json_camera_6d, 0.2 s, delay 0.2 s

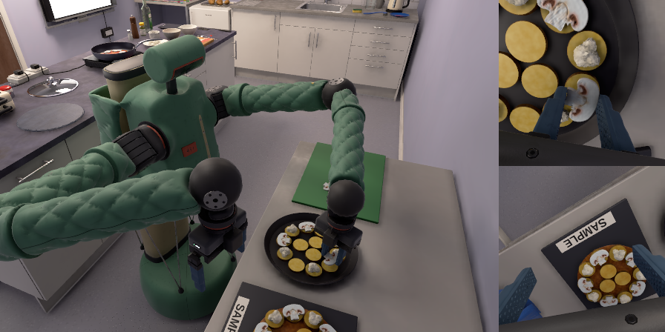R -57 199 671, -1 81 58, 61 -46 65, 110. L 226 245 907, -1 81 58, 71 41 -57, 35. Camera 775, 1 -81 -58
{"right": {"position": [-0.057, 0.199, 0.671], "rotation": [-0.793, -0.361, 0.491, 0.609, -0.457, 0.648], "gripper": 0.110}, "left": {"position": [0.226, 0.245, 0.907], "rotation": [0.701, -0.413, 0.581, 0.713, 0.413, -0.567], "gripper": 0.035}}

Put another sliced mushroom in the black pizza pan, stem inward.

{"right": {"position": [-0.058, 0.199, 0.671], "rotation": [-0.793, -0.361, 0.491, 0.609, -0.458, 0.647], "gripper": 0.110}, "left": {"position": [0.226, 0.252, 0.910], "rotation": [0.701, -0.411, 0.583, 0.713, 0.411, -0.568], "gripper": 0.033}}
